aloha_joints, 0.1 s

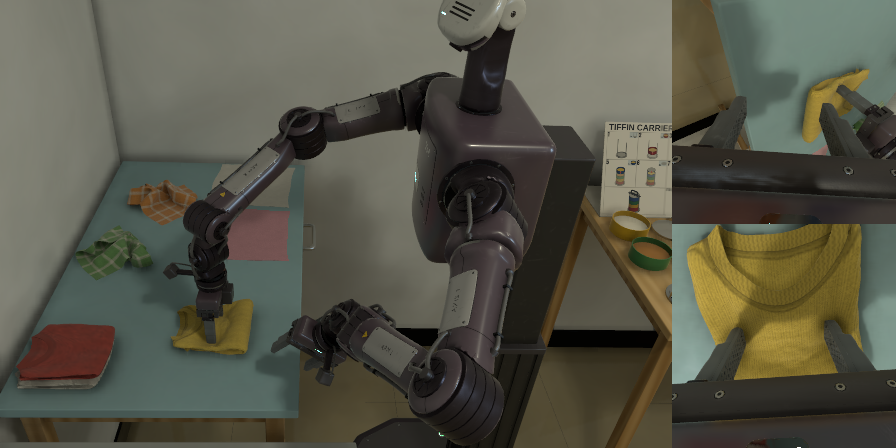R joints 77 -1 -109 47 -67 3 -36, 555 -15 882, 1 0 -100, -5 -100 0, 76. L joints 54 72 -105 132 -6 -39 7, 373 134 944, 52 -34 -78, 82 -5 57, 70. Torso joints 847. Base. Camera 343 997 1868, -4 -82 -57, -100 2 4
[0.948, 1.252, -1.828, 2.311, -0.099, -0.689, 0.117, 0.64, 1.349, -0.012, -1.907, 0.827, -1.169, 0.047, -0.636, 0.69, 0.847, 0.000, 0.000, 0.000]

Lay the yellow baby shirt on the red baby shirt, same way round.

[0.949, 1.251, -1.827, 2.311, -0.102, -0.690, 0.120, 0.64, 1.343, 0.029, -1.893, 0.919, -1.170, 0.011, -0.594, 0.69, 0.847, 0.000, 0.000, 0.000]
